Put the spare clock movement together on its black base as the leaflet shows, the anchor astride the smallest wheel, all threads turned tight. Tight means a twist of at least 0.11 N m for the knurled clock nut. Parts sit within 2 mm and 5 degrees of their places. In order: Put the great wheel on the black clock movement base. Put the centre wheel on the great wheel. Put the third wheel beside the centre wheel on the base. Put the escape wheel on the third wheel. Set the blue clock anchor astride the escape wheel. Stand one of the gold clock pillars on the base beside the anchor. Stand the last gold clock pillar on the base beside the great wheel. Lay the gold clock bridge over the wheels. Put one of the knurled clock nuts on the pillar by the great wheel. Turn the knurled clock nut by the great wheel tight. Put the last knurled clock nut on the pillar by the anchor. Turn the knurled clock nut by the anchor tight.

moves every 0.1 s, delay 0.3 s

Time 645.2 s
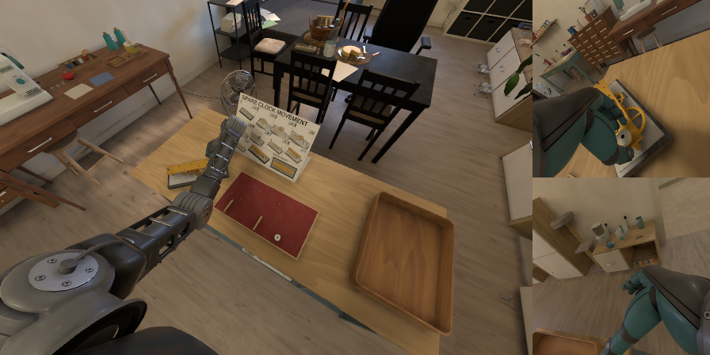C559 R626623171525557578582529451096t515488623i521606624m504606625r487607622e513615109 L442672386500600500600500510034t515478624i524429625m506428625r490460566e444628300 E536559

L500500501500514500500t500496500i500505500m500502500
L500500500500524500500t500496500i500499500m500499500
L500500500500540499500t500498499i500502499m500502499e466519476
L500501500500552500500t500492497i499505498m500507497r500500498
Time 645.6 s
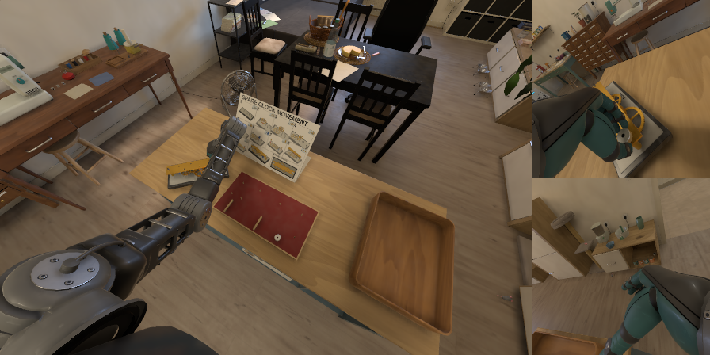C559 R626623171525557578582529451096t515488623i521606624m504606625r487607622e513615109 L442672386500600500600500502022t515472624i524435626m506434626r490460566e443630298 E536559

L499501499500557500500t501487496i499509498m500511497r500500497
L500501499500558499500t501484495m500509497r500500497e443508474
L500501499500558499500r500500497
L499501499500558499500r500500497
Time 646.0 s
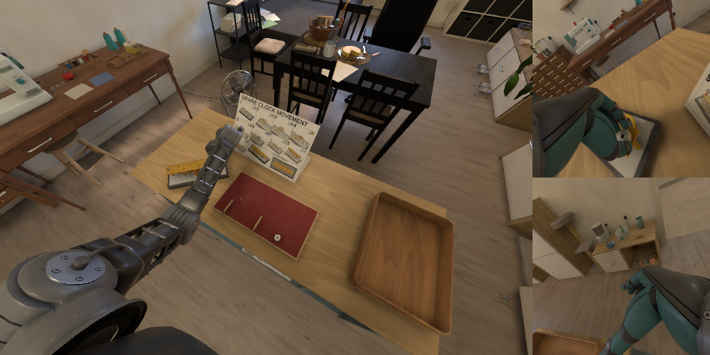C559 R626623171525558578582529451096t515488623i521606624m504606625r487607622e513615109 L442672386500600499588500452019t516470624i524437625m506435625r490460565e430637290 E536559

L499501499500557499500r500500497
L499501500500556499500t500485496r500500497
L499502500500555499500
L498502500500553499500r500499498
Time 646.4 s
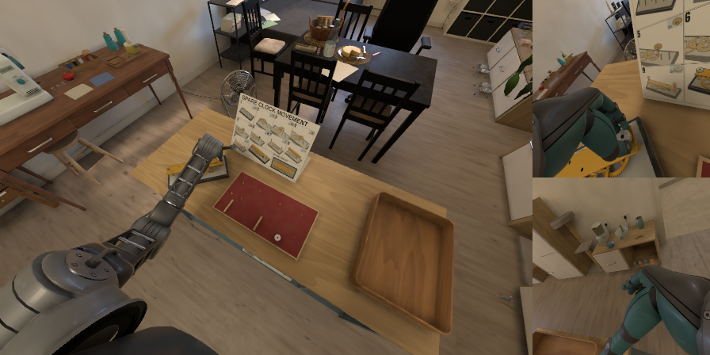C559 R626624171525557578582529451096t515488623i521606624m504606625r487607622e513615109 L443672386499600499525500403017t516470624i524438625m506436625r490460561e408638281 E536559

L498502500499551498500
L498502501499550499500
L498501501499551499500t499485495r500499499
L499501501499552499500
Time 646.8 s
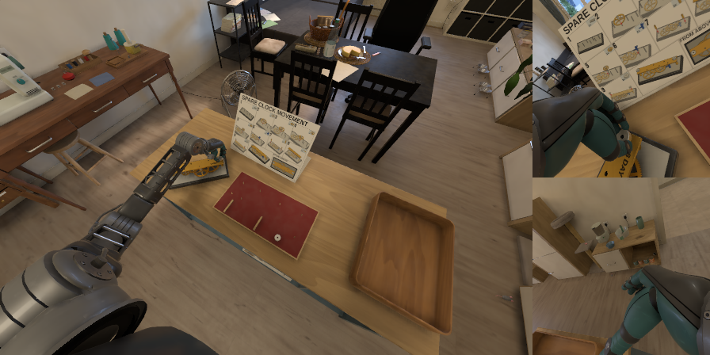C559 R626624171525557578582530452096t515488623i521606624m504606625r487607622e513615109 L443672386498600500449499414017t516470624i524439625m506436625r490460558e391628284 E536559

L499501501499553499500
L499501502500554500500t497485495r500499499
L500501502500542500500
L500500501499521500500
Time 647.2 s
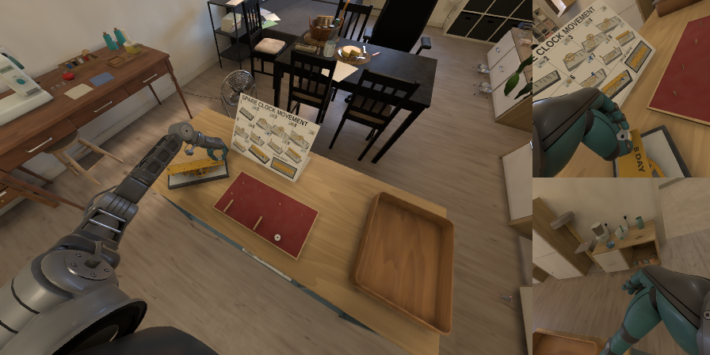C559 R626624171525557578582529451096t515488623i521606624m504606625r487607622e513615109 L442672386499600500405499469017t517470624i524439625m506436625r490458557e393619296 E536559

L500500501
hold
L500500500500500500500
hold
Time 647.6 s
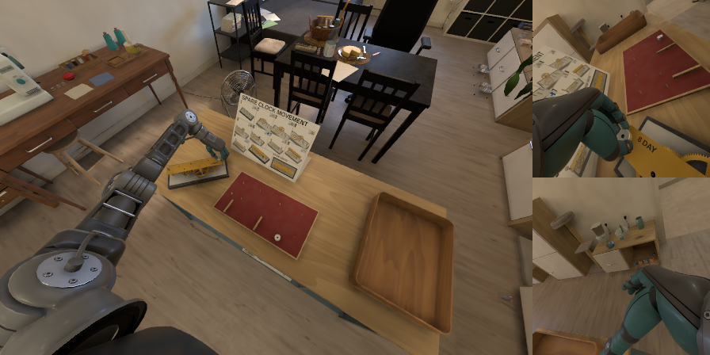C559 R626624171525557578582529451096t515488623i521606624m504606625r487607622e513615109 L442672386500600501403500524017t517470624i524438625m506436625r490457556e405613309 E536559

hold
hold
hold
L500500500500500500500t496485495
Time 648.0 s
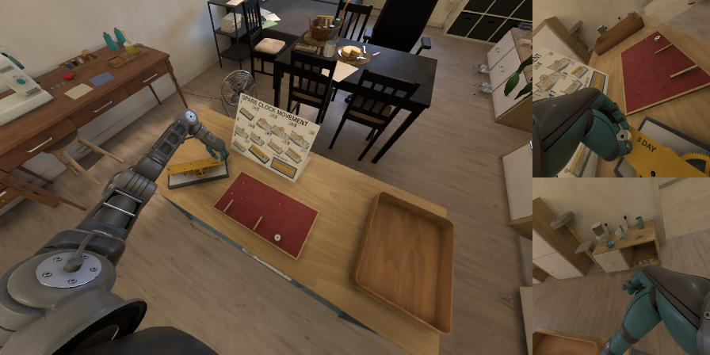C559 R626623171525557578582529451096t515488623i521606624m504606625r487607622e513615109 L442672385500600501403500525017t517470624i524439625m506436625r490457556e405613309 E536559

hold
hold
hold
L501501502499492500500t499491498i499504499m500506498
L501501502499482500500t500498500i500501500m500502500
